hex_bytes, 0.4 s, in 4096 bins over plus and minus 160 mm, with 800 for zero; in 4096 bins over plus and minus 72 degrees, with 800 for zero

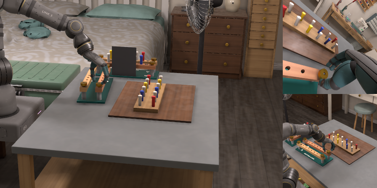R -151 572 1722, 0 100 0, 84 0 -54, 34, tips 12 16 105, 18 63 105, 4 62 105. Base. Camera 662, 1 34 94, 100 -2 0

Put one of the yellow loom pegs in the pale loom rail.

8508417CA7FE8007F29838018197FF800800800800800800800800800
